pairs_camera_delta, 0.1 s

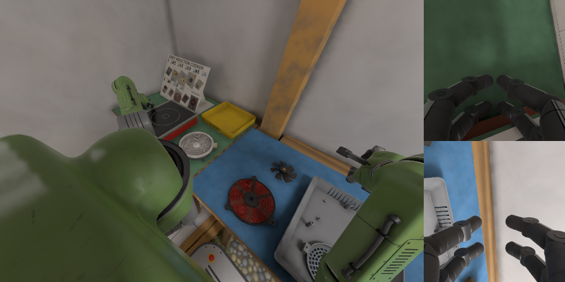R 440 75 399, 58 5 81, 45 -85 -27, 27, tips 18 -22 146, 18 21 146, -18 21 146, -18 -21 146. L -407 -204 898, 0 18 98, 74 -66 12, 3, tips 18 10 147, 18 -9 147, -18 -10 147, -18 11 147. Base. Head 48 46. Camera 557, 0 -70 -72

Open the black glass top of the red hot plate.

R: rotation rx=-0.1 ry=+0.0 rz=+0.0 grip=+1 thumb thumb_x=+0 thumb_y=+0 thumb_z=+0 index index_x=+0 index_y=+0 index_z=+0 middle middle_x=+0 middle_y=+0 middle_z=+0 ring ring_x=+0 ring_y=+0 ring_z=+0 | L: position x=-4 y=-4 z=+4 rotation rx=-0.1 ry=-0.1 rz=+0.2 grip=+1 thumb thumb_x=+0 thumb_y=+0 thumb_z=+0 index index_x=+0 index_y=+0 index_z=+0 middle middle_x=+0 middle_y=+0 middle_z=+0 ring ring_x=+0 ring_y=+0 ring_z=+0 | base forward=+0 left=+0 turn_left=+0.0
